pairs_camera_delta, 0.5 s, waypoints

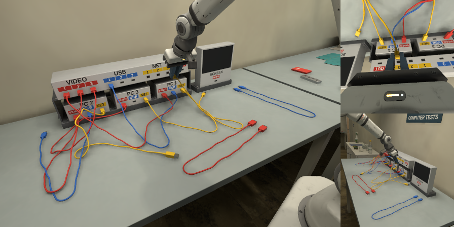R 16 -160 751, -20 48 86, -90 26 -35, 13. Camera 412, -5 -85 -53

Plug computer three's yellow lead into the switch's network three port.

position x=-3 y=-3 z=+5 rotation rx=+0.1 ry=-0.1 rz=+0.1 grip=-13
